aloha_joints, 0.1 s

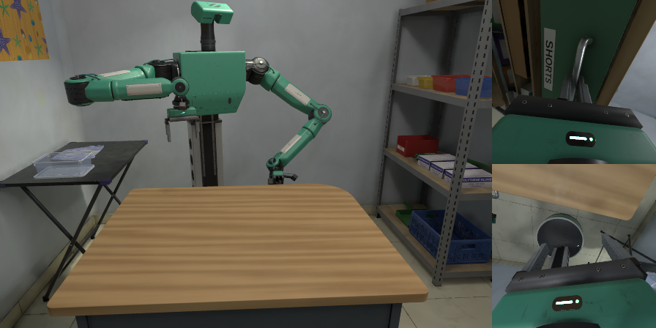R joints 82 57 -87 139 -96 91 -101, 374 -211 1009, 0 0 -100, 6 -100 0, 108. L joints 40 46 -102 103 -46 -52 24, 512 174 720, 87 -28 -41, 39 -13 91, 12. Torso joints 686. Base. Camera 1743 -446 1347, -89 33 -32, 36 93 -2
[0.690, 0.806, -1.780, 1.797, -0.811, -0.916, 0.413, 0.11, 1.427, 0.992, -1.513, 2.434, -1.669, 1.595, -1.759, 0.98, 0.686, 0.000, 0.000, 0.000]

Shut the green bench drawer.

[0.706, 0.786, -1.776, 1.767, -0.803, -0.901, 0.419, 0.00, 1.426, 0.993, -1.513, 2.433, -1.670, 1.594, -1.760, 0.98, 0.686, 0.000, 0.000, 0.000]
